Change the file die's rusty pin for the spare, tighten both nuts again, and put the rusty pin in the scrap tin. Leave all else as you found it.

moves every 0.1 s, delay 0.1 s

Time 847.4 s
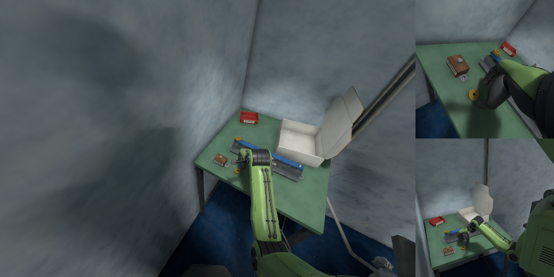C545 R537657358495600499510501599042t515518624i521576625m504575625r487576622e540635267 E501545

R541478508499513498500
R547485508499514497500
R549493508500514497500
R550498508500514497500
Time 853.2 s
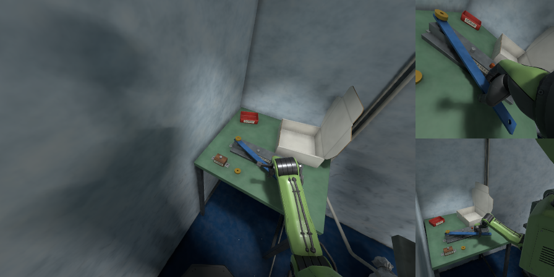C545 R571662350500600500546500589020t517529624i520568625m504561623r488562621e563635257 E501545

Ri501505500m500510501r500511500
Rm500505501
R500499500r500502500
R500494500500501500500t499499501
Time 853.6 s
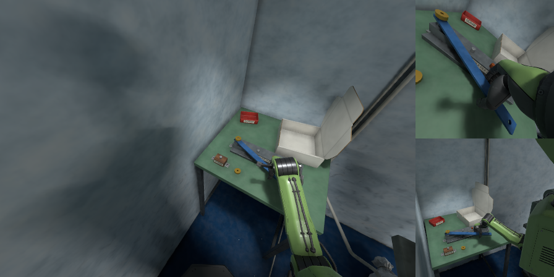C545 R571662350500600500546500589040t516519624i521575625m504574625r488575621e563635257 E501545

R500488500
R500483500500501500500
R500483500500502500500
R500488500
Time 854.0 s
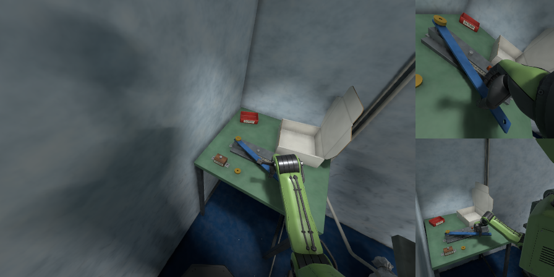C545 R571657350500600500547499588041t515518625i521575625m504575625r488576622e563634259 E501545

hold
hold
hold
R502494504500501500500t500506499i500496500m500495500r500495500
R506487510500502500500
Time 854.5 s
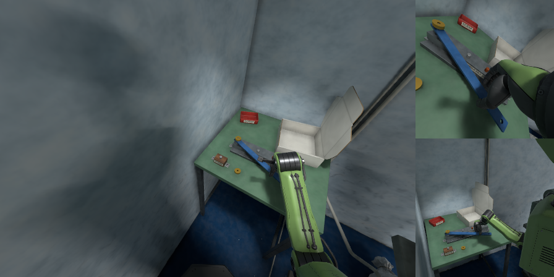C545 R571655350500600500549500587041t515519625i521575625m504575625r488575622e564634260 E501545

R512482518500504500500t500506500i500496500m500495500r500495500
R517482525500505500500i500496500m500496500r500496500
R520489530500505500500t500499500i499500500m500499500
R521498531500504500500t501507498i500496499m500497499
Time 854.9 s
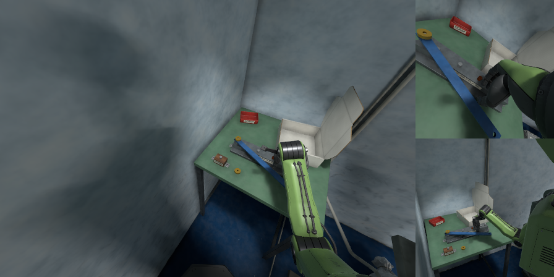C545 R577648360500600500554500584029t515525624i521569625m504568625r488568622e566628271 E501545

R518503526t500501500i500498500m500499500
R514504519t501508499i500496500m500498500
R508503509t501515496i499492499m500496499
Rt500498500i500500501m500501500
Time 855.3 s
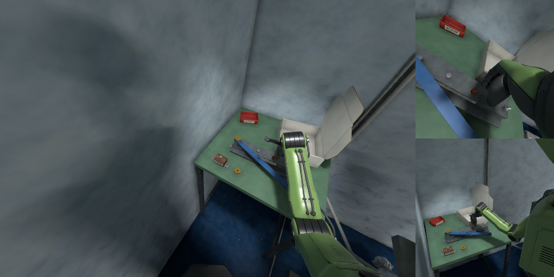C545 R583650368500600500556500583021t516530624i521566625m504566625r488568622e566625277 E501545

Rt499493502i500503501
hold
hold
hold
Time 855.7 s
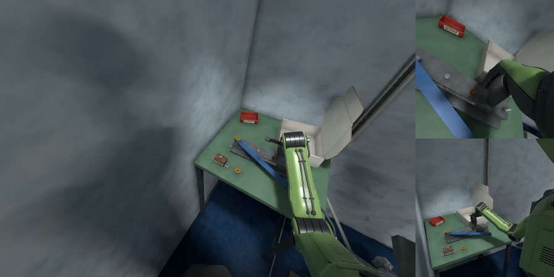C545 R583650368500600500556500583026t515527625i521567626m504568625r488568622e567624277 E501545

hold
R495509503500498500500t500507500i500494500m500496501r500495500
R491518506499496501500
R491520506499496500500t500506500i500494500m500495500r500495500
R495514504500497500500t500506500i500494500m500494500r500495500
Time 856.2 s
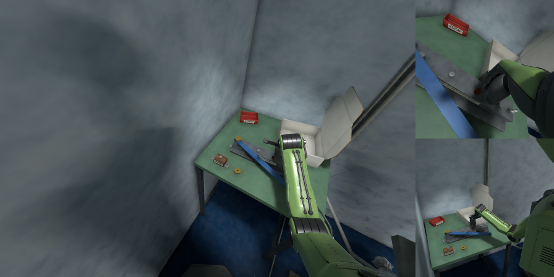C545 R581654370500600499553501585016t515532625i521562626m504564626r488564622e565625277 E501545

Rt500505500i500494500m500494500r500495500
R499502500t500501499i500498499m500494499r500495500
Ri500499499m500494499r500495500
Rm500494499r500495500
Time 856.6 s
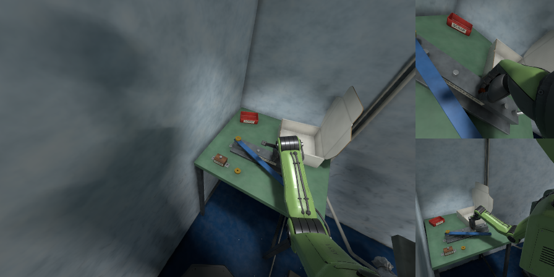C545 R580657370500600500551500586009t514534625i521560626m504557625r488558622e564625277 E501545

Rm500495500r500495500
Rm500501500
Rt501506499i500496499m500501500
Rt501510497i500493498m500500499
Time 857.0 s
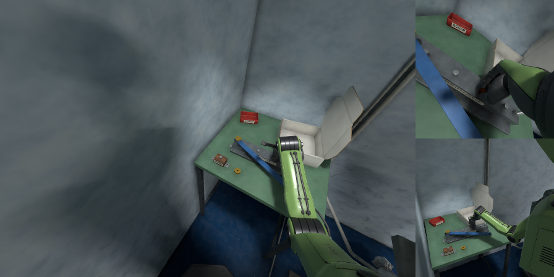C545 R580657370500600500551500586008t514534624i521560626m504553625r488552622e564626277 E501545

R500498500t502511497i500492498m500498499
R500495500i499492497
R500489500i499491497r500499500
R500484500500501500500i499490497m500499500
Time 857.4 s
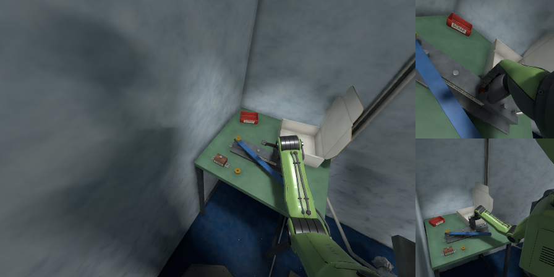C545 R580656370500600500551500586004t514537624i521560626m504552624r488552622e564625277 E501545

R500481500
R500480500500501500500
R500482500500501500500
R500486500
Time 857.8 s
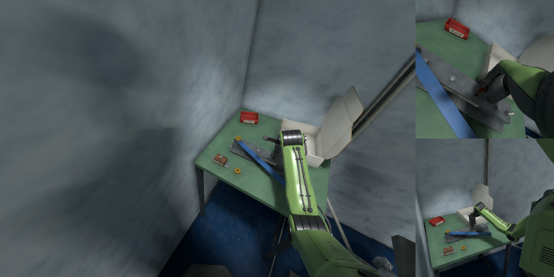C545 R580648370500600500553500585004t514537624i521559626m504551624r488551622e565624279 E501545

hold
R499498500
hold
hold
R495498501505495497500t502508498i499492497
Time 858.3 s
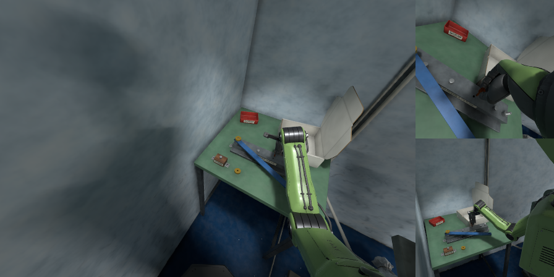C545 R580646370500600500553500585004t514537624i521559626m504551624r488551622e565623280 E501545

R489495501510490494500t502506498i499493497
R481494502512487494500t502505499i500493498m500501500
R475493504513486494500i500494498
R468494506513486496500t502504499
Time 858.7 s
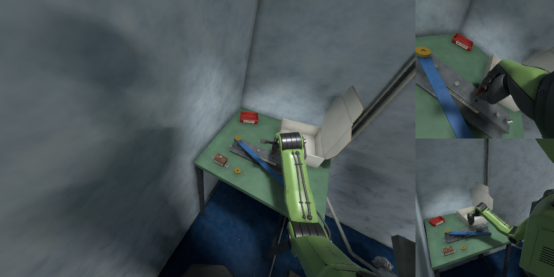C545 R575644372506599513540486590005t514536624i521559626m504552624r488551622e564627276 E501545

R463495507513487497500i499495498
R460497508514487499500
R458499509514488499500
R456501510515489500500t502504499i500495499
